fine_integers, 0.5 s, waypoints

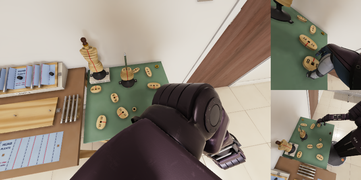R 172 -433 23, 7 6 -100, 64 -77 0, 39, tips 12 4 105, 13 75 106, 5 37 62, -9 34 55, -18 33 50. Base. Head -49 61. Camera 92 -52 680, 32 -37 -87, -76 -65 0
17216,-43331,2254,-29167,-10616,-1281,3915,1234,410,10469,1258,7486,10568,520,3683,6203,-851,3364,5547,-1816,3287,4988,0,0,0,-8585,10579

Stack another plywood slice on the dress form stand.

17187,-43372,1346,-29155,-10668,-1224,3016,1326,1285,10466,1362,6594,10567,522,3703,6188,-851,3364,5447,-1802,3329,4907,-20,-8,-3,-8401,10567
